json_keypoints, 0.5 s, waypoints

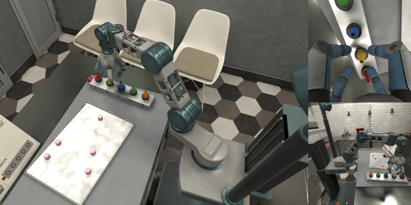R 628 -251 134, 0 0 -100, 93 36 0, 54, tips 0 -36 157, 36 0 157, 0 36 157, -36 0 157. Base. Camera 228 496 993, 13 -59 -79, -96 -28 5
{"arm": {"points": [628.4, -250.9, 254.2, 593.4, -264.1, 134.3, 662.2, -237.4, 134.0], "thumb": [0.0, -36.4, 157.2], "index": [36.2, 0.0, 157.3], "middle": [0.0, 36.4, 157.4], "ring": [-36.2, 0.0, 157.4]}, "base": [0.0, 0.0, 0.000]}

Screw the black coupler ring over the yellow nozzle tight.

{"arm": {"points": [644.2, -252.0, 233.4, 641.6, -289.0, 113.5, 646.5, -215.1, 113.4], "thumb": [0.0, -36.3, 156.8], "index": [37.0, 0.0, 156.6], "middle": [0.0, 37.1, 156.6], "ring": [-36.5, 0.0, 156.8]}}
